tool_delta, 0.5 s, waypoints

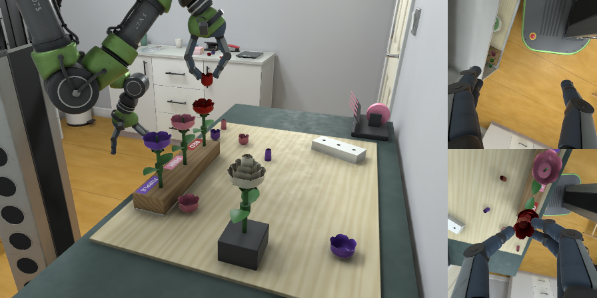R -40 202 901, 0 100 -1, -100 0 -4, 26, tips 0 -21 145, 12 23 147, -12 22 146. L -325 540 1172, 15 99 0, -99 15 1, 126, tips 0 75 145, 12 -74 147, -12 -74 147. Base. Camera 1308, 0 42 91, 100 0 0

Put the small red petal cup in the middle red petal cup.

R471512523500499485486t500504499i500496499m500497500 L500500500 B500500500
